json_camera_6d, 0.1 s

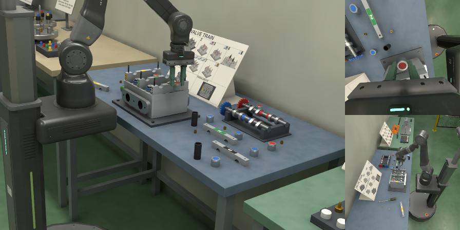R 18 -124 1762, -5 93 36, -92 9 -37, 29. Base. Camera 695, 5 -93 -36
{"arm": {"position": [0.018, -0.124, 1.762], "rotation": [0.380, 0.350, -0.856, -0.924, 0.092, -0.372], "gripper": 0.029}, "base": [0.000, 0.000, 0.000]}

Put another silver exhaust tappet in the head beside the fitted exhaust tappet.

{"arm": {"position": [0.009, -0.173, 1.783], "rotation": [0.416, 0.351, -0.839, -0.908, 0.105, -0.406], "gripper": 0.000}, "base": [0.000, 0.000, 0.000]}
